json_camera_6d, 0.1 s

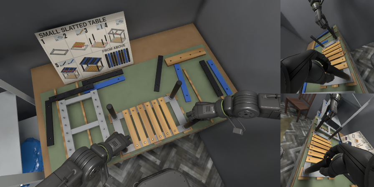R 230 103 661, 1 38 92, -99 -10 5, 27, tips 13 19 105, 20 58 105, 5 59 105, -8 35 52, -18 34 46. L -70 205 615, -3 39 92, -73 62 -29, 26, tips 12 -20 104, 20 -59 106, 5 -58 105, -8 -34 52, -18 -33 47. Base. Camera 847, 2 -38 -92
{"right": {"position": [0.230, 0.103, 0.661], "rotation": [-0.108, 0.919, -0.380, -0.994, -0.097, 0.046], "gripper": 0.027, "thumb": [0.013, 0.019, 0.105], "index": [0.020, 0.058, 0.105], "middle": [0.005, 0.059, 0.105], "ring": [-0.008, 0.035, 0.052], "little": [-0.018, 0.034, 0.046]}, "left": {"position": [-0.070, 0.205, 0.615], "rotation": [0.679, 0.683, -0.271, -0.734, 0.616, -0.285], "gripper": 0.026, "thumb": [0.012, -0.020, 0.104], "index": [0.020, -0.059, 0.106], "middle": [0.005, -0.058, 0.105], "ring": [-0.008, -0.034, 0.052], "little": [-0.018, -0.033, 0.047]}, "base": [0.000, 0.000, 0.000]}

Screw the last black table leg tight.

{"right": {"position": [0.231, 0.104, 0.660], "rotation": [0.231, 0.899, -0.372, -0.973, 0.209, -0.099], "gripper": 0.026, "thumb": [0.012, 0.020, 0.105], "index": [0.020, 0.058, 0.105], "middle": [0.005, 0.059, 0.105], "ring": [-0.008, 0.034, 0.054], "little": [-0.017, 0.033, 0.048]}, "left": {"position": [-0.067, 0.205, 0.614], "rotation": [0.877, 0.448, -0.176, -0.481, 0.803, -0.352], "gripper": 0.026, "thumb": [0.011, -0.020, 0.104], "index": [0.020, -0.059, 0.105], "middle": [0.006, -0.059, 0.105], "ring": [-0.008, -0.033, 0.055], "little": [-0.018, -0.034, 0.047]}, "base": [0.000, 0.000, 0.000]}
